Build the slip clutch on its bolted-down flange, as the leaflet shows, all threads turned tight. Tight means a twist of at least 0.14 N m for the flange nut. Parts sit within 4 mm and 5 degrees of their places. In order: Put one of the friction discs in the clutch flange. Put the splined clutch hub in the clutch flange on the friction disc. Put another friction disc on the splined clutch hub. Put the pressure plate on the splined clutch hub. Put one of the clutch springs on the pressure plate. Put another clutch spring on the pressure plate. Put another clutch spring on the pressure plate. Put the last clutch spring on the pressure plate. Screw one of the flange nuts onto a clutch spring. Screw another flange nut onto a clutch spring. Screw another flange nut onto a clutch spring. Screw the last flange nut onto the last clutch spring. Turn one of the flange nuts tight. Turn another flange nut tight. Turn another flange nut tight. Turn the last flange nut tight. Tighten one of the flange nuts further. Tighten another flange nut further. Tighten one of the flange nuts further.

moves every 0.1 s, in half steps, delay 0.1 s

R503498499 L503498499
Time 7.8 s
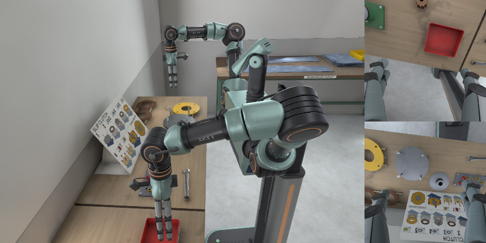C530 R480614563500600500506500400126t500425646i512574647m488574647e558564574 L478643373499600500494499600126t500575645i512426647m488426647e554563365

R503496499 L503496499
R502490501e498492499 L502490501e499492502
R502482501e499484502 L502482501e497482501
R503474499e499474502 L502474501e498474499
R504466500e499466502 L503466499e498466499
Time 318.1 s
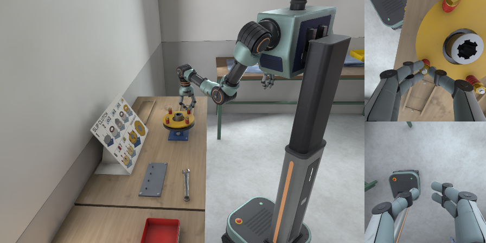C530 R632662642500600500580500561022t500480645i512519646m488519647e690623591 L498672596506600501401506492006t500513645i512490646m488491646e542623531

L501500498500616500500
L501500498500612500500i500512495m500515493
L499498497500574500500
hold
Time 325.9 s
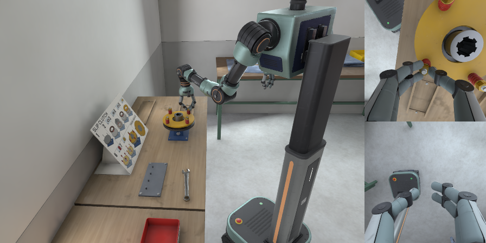C530 R631662642500600500580500561022t500480645i512519646m488519647e690623591 L498672596506600501401506488007t500513645i512489647m488489646e542623531

Lt500499500i500501500m500501500
L501498494500498500500t500501500i500498500m500499500
Lt500502500i500497500m500498500
L498500495500494500500t500503499i500496499m500497499
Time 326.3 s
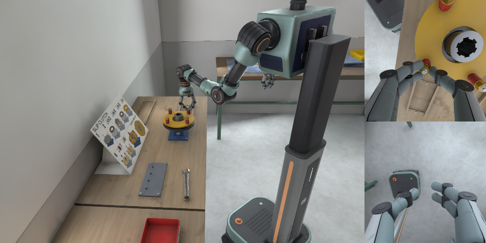C530 R632662642500600500580500561022t500480645i512519646m488519647e690623591 L498672596506600501401506487010t500515645i512488647m488488646e542623531

L498500495500484500500t500505500i500493500m500495500
L500500496499448502500t500505500m500495500
L500498496499410502500t500502500m500495500
L503498495500392500500t500501500m500498500
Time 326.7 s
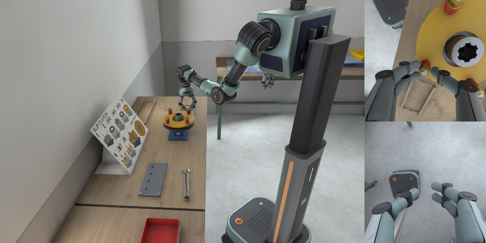C530 R631662642500600500580500561022t500480645i512519646m488519647e690623591 L498673595506600501405506470020t500519645i512482647m488483646e542623530

L503498495500390500500
L504498497499386502500
L503496499499396502500
L504498497500434500500
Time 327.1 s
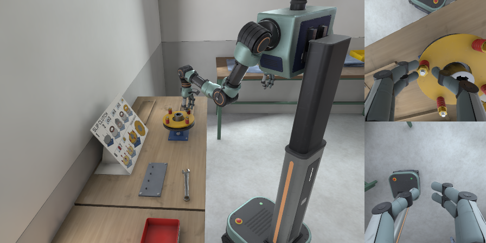C530 R631662642500600500580500561022t500480645i512519646m488519647e690623591 L499673595503600505456506410023t500520645i512481647m488480646e544624528

L502500496500476500500
hold
hold
L502498501t500497501i500505500m500503501
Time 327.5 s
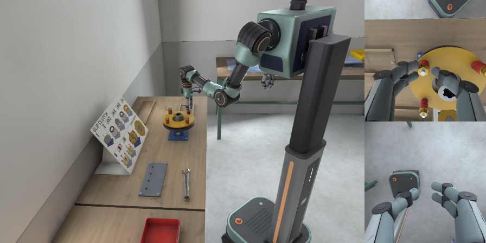C530 R631662642500600500580500561022t500480645i512519646m488519647e690623591 L499673595501600505484505401023t500520645i512481647m488480646e545625528

Lt500496501m500504501
L502496501t500496500i500505500m500505500
L500498500500502500500t500494500i500506500m500506500
L501498498t500494500i500505500m500506500
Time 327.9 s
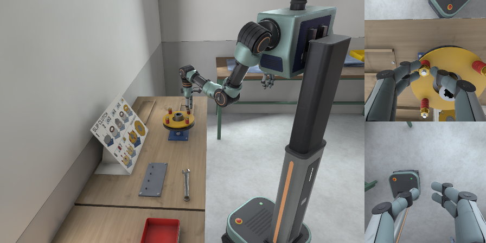C530 R631662642500600500580500561022t500480645i512519646m488519647e690623591 L499672595501600505484505401016t500517646i512485647m488484647e545625528

Lt500499500i500506500m500506500
Li500506500m500501499
Lt500496498i500502499m500504498
Lt500490497i500503498m500506497
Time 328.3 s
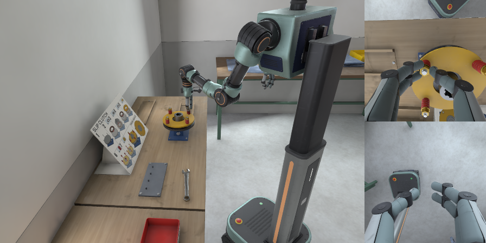C530 R631662642500600500580500561022t500480645i512519646m488519647e690623591 L499672595501600505483505402010t500516646i512490647m488487648e545625529

Lt500487495i500505497m500509497
Lt500487495i500506497m500510497
L501500498502502501500t500481491i500512495m500516494
L501500498500506500500t500473485i500519490m500523489
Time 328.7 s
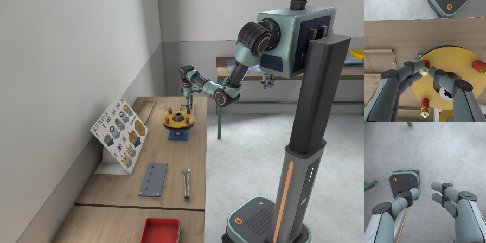C530 R631662642500600500580500561022t500480645i512519646m488519647e690623591 L499672595501600505483505402007t500513646i512491646m488487647e545625528

L500498500500520500500t500471483i500521489m500524488
L500498500500532500500t500469481i500523487m500527486
L500500500500540500500t500468479i500525486m500527485
L500500500500542500500
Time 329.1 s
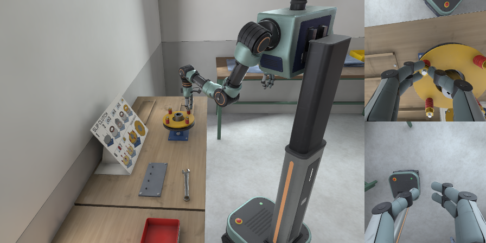C530 R631662642500600500580500561022t500480645i512519646m488519647e690623591 L499672595502600505471506404006t500512645i512491646m488488647e545625528

L500498500500540500500t500468480m500526486
L500498500500538500500
L500498500500536500500
L500500500500536500500
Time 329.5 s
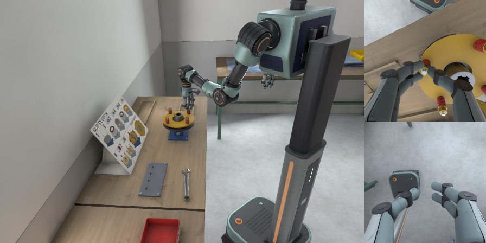C530 R631662642500600500580500561022t500480645i512519646m488519647e690624591 L499672595503600505446506416005t500512645i512490647m488489647e544624529

L503500499498534499500
L503500499498530499500i500528484m500524487
L503500499499518502500
L503500499499510502500
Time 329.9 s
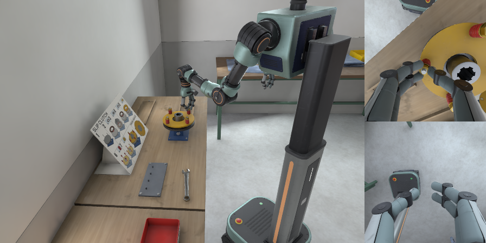C530 R631662642500600500580500561022t500480645i512519646m488519647e690623591 L498672595505600504428507431006t500512645i512489647m488490646e543624529

hold
hold
hold
hold
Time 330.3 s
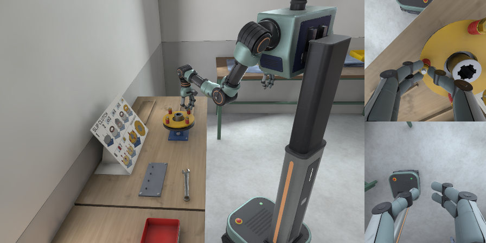C530 R631662642500600500580500561022t500480645i512519646m488519647e690623591 L498672595505600504426506433006t500512645i512489647m488490646e543624529

hold
hold
hold
hold
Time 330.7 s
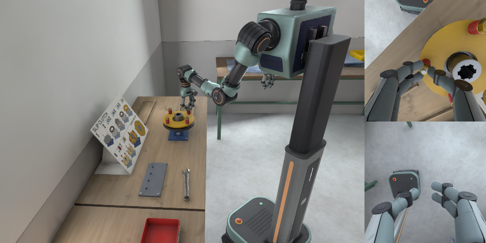C530 R631662642500600500580500561022t500480645i512519646m488519647e690623591 L498672595505600504426506433006t500512645i512489647m488490647e543624529

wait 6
Lt500469481i500529483
hold
hold
hold
Lt500470482i500528484m500523488
Lt500485493i500514494m500511495
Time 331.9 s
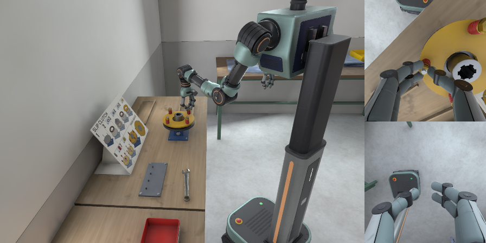C530 R631662642500600500580500561022t500480645i512519646m488519647e690623591 L498672595505600504426506434006t500512645i512489647m488490647e543624529

Lt500501500i500499500m500499500
L503498499t500502500i500498500m500498500
L503496499t500503500i500497500m500497500
L503488499t500503500i500496500m500496500
L502480496500498500500t500508500i500490500m500490500
L498472495500492500500t500510500m500490500
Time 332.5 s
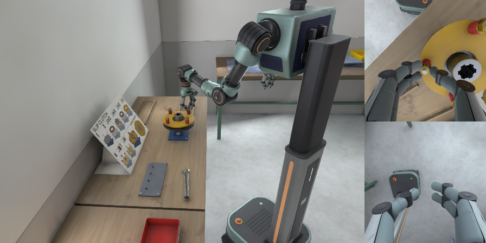C530 R631662642500600500580500561022t500480645i512519646m488519647e690624591 L499672596505600503425506434013t500517646i512486647m488486647e543624530

L491468491500484500500t500506500m500493500
L465478471500474500500t500502500
L439490448500466500500
L419498429500460500500
